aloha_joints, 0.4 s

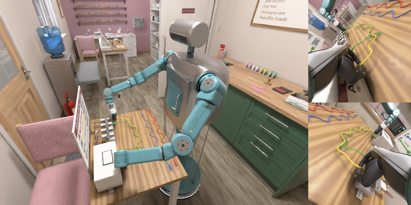R joints 48 29 -43 49 86 -76 -90, 500 -245 858, -1 0 -100, -1 100 0, 0, tips 19 37 105, 19 57 107, 7 45 63. L joints 45 24 -40 56 78 -75 -83, 502 191 859, 2 0 -100, 0 100 0, 0, tips 19 -37 106, 19 -57 107, 6 -45 63. Torso joints 405. Base. Camera 518 741 1640, -28 -79 -55, -94 33 0
[0.787, 0.421, -0.691, 0.980, 1.365, -1.309, -1.444, 0.00, 0.019, -0.037, 0.106, 0.019, -0.057, 0.107, 0.006, -0.045, 0.063, 0.839, 0.502, -0.755, 0.862, 1.505, -1.334, -1.576, 0.00, 0.019, 0.037, 0.105, 0.019, 0.057, 0.107, 0.007, 0.045, 0.063, 0.405, 0.000, 0.000, 0.000]

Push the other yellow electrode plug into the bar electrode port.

[0.813, 0.403, -0.685, 0.926, 1.364, -1.292, -1.491, 0.00, 0.020, -0.052, 0.098, 0.023, -0.040, 0.094, 0.007, -0.045, 0.063, 0.871, 0.476, -0.750, 0.797, 1.497, -1.314, -1.617, 0.00, 0.020, 0.053, 0.095, 0.022, 0.041, 0.097, 0.007, 0.045, 0.063, 0.405, 0.000, 0.000, 0.000]
